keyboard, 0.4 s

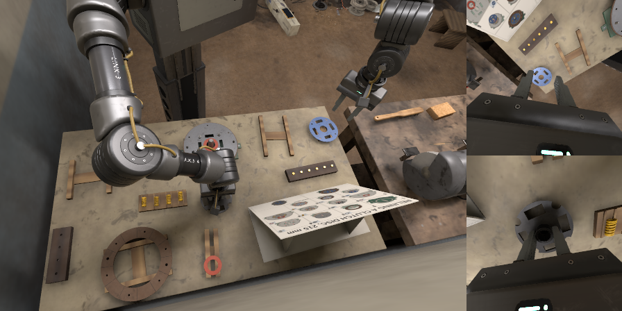R 18 843 263, -1 100 0, -99 -1 -15, 32. L 394 569 457, 0 100 0, -77 0 64, 43. Base. Camera 878, 8 89 45, 100 -9 0

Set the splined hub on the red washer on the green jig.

R> a2 r66 w17 e1 x32
